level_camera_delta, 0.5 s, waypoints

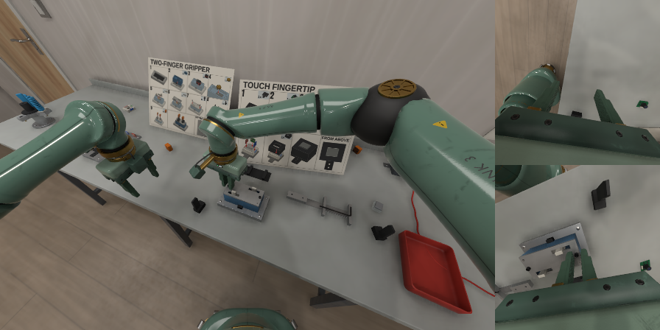R -60 427 304, -1 100 0, -88 -1 47, 14. L -300 400 289, 0 100 0, 38 0 92, 66. Base. Head 0 48. Camera 503, 0 75 67, 100 0 0

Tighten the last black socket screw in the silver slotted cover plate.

R501500500499612501486 E500500
